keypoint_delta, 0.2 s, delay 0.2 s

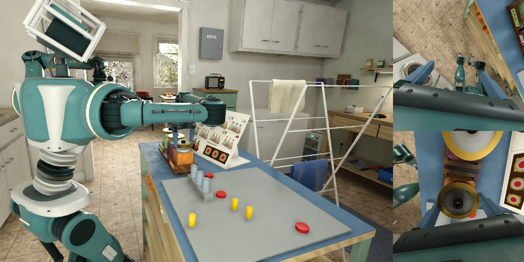R -51 327 1027, 0 100 1, 73 -1 68, 88. L -493 182 1179, 0 100 0, 87 0 -49, 110. Base. Camera 469, 1 25 97, 100 -3 0

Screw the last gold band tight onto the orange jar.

R500500500491500492509500508 L500500500 B500500500
